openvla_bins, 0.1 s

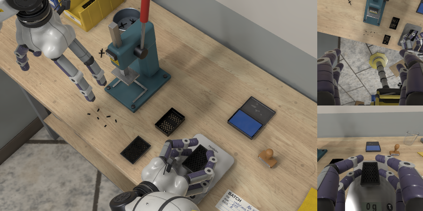R 133 163 1509, 65 -39 65, 73 55 -40, 39, tips 29 -34 233, 29 30 232, -29 43 234, -29 -43 234. L -278 -96 1324, 9 52 85, 86 39 -32, 202, tips 29 117 235, 29 -117 235, -29 -117 235, -29 117 235. Camera 2364, -9 -52 -85

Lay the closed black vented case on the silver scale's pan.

128 129 130 128 128 128 49 128 128 128 128 128 128 128 128 128 128 128 128 128 128 128 128 128 128 255 128 128 128 128 128 128 128 128 128 128 128 128
